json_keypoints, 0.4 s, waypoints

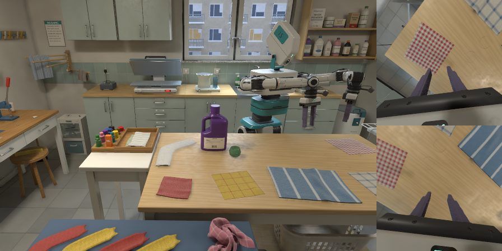R 521 -76 170, 15 0 -99, 12 -99 2, 54. L 558 180 192, 1 -1 -100, 53 -84 1, 51. Base. Camera 1532 -1188 681, -88 29 -37, 31 95 0
{"right": {"points": [503.7, -76.1, 288.5, 516.5, -38.9, 169.1, 525.7, -112.6, 170.3]}, "left": {"points": [557.2, 181.0, 311.9, 576.8, 150.5, 192.2, 539.1, 210.1, 191.6]}, "base": [0.0, 0.0, 0.000]}

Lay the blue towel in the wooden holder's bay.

{"right": {"points": [579.5, -187.5, 264.0, 615.7, -155.1, 147.7, 601.1, -230.9, 147.7]}, "base": [-0.1, 0.0, 0.000]}
